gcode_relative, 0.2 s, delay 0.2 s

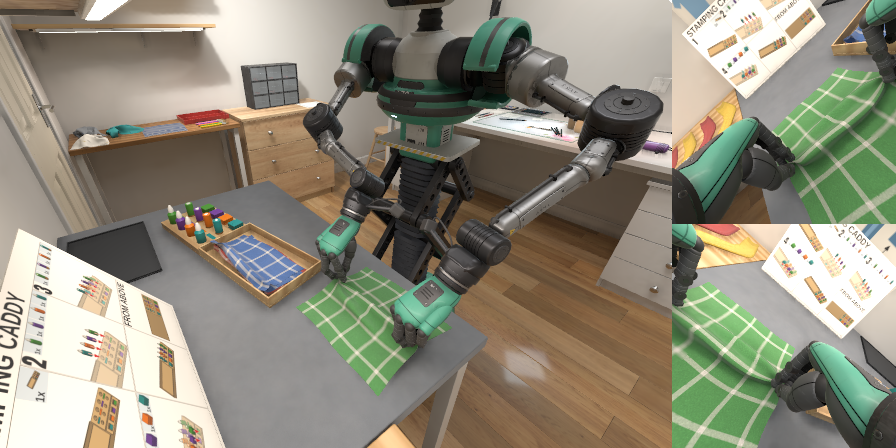R 507 152 34, 2 5 -100, 100 -1 1, 0, tips 15 42 123, 25 44 124, 4 48 124, -10 43 56, -22 42 51. L 535 358 34, 0 -5 -100, -96 28 -2, 0, tips 15 -34 125, 23 -48 125, 6 -46 125, -11 -43 56, -22 -42 51. Base. Camera 882 557 512, -57 -63 -52, -74 68 -2

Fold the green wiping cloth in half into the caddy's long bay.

T1 G91 G1 X-0.3 Y0.4 Z4.4
T2 G91 G1 X0.0 Y0.1 Z5.3
